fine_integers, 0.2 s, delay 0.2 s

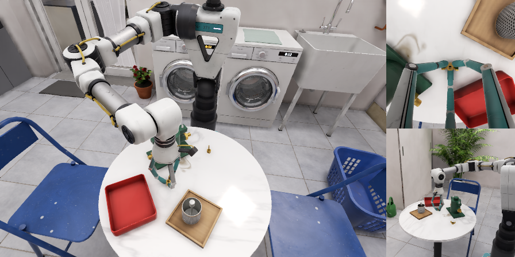R 561 -8 12, 0 0 -100, 94 -34 0, 12, tips 0 -12 199, 10 5 199, -12 6 199. Camera 911 156 594, -73 -18 -65, -27 96 4
56081,-755,1203,-25662,-18071,18,1157,0,-1235,19929,965,502,19874,-1174,630,19893

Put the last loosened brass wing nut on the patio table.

56045,-743,1223,-25664,-18070,18,1422,0,-1340,19926,1137,608,19886,-1300,761,19898
